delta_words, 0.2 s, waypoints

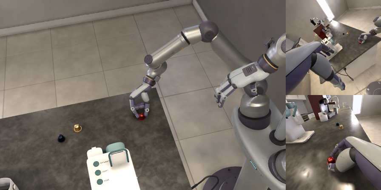R -58 1271 963, 13 71 -69, -99 4 -14, 5, tips 16 30 137, 24 68 138, 5 35 96, -11 30 86. L 284 869 732, 0 100 0, 99 0 14, 106, tips 17 12 136, 28 -115 137, 5 -116 138, -18 -116 134. Camera 1291, -3 76 65, 100 4 0

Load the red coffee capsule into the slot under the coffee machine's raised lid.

R left 1 up 18 near 4 tipaway 0 close 2t500501500i500499500m500500500r500500500 L right 0
